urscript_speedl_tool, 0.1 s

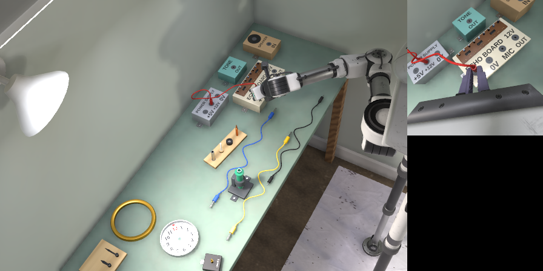R 55 1566 1336, -30 75 59, 89 -1 46, 11. Base. Camera 1669, -8 81 59, 100 10 0

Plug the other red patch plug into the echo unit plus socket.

speedl(in_tool([-0.030, -0.014, 0.048, 0.00, 0.00, 0.00]), a=5)
rq_move(254)
set_base([0.000, 0.000, 0.00])
